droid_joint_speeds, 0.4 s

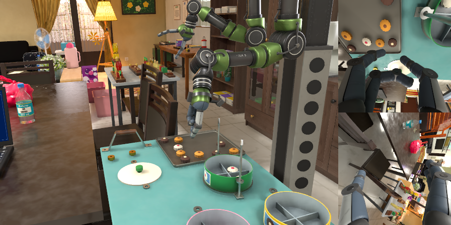R joints 12 -12 135 0 -109 0, 475 -305 1146, 79 -17 -59, 58 -12 80, 126, tips 0 -75 146, 12 74 147, -12 74 147. L joints 19 -10 100 -35 -72 -91, 424 386 922, 24 -3 -97, -11 99 -6, 6, tips 0 21 145, 12 -27 147, -12 22 98. Torso joints 816. Base. Camera 515 1289 1288, -2 -95 -31, -100 3 -3

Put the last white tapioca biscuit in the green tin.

[0.00, 0.00, 0.00, 0.00, 0.00, 0.00, 0.00, 0.000, 0.000, 0.000, 0.000, 0.000, 0.000, 0.000, 0.000, 0.000, -0.23, 0.00, -0.10, 0.14, 0.34, -0.35, 0.95, 0.000, 0.000, 0.000, 0.000, 0.000, 0.000, 0.000, 0.000, 0.000, 0.000, 0.000, 0.000, 0.000]
